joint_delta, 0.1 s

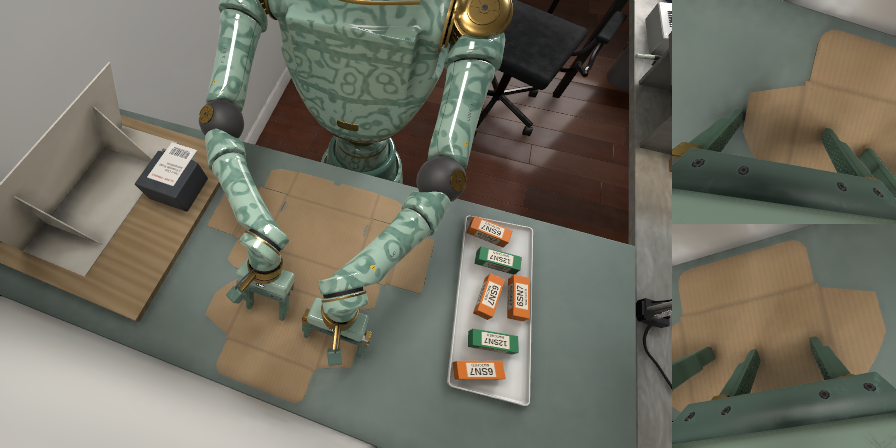R joints 73 0 -72 50 64 -83 74, 661 -24 18, 44 0 -90, 0 -100 0, 70. L joints 70 7 -50 45 67 -91 54, 678 142 16, 29 -3 -96, -1 -100 3, 110. Torso joints 322. Base. Camera 765 210 820, -40 -17 -90, -33 94 -4

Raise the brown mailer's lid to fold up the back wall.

R496493498478499518484500 L505493502486502506493500 B500500500
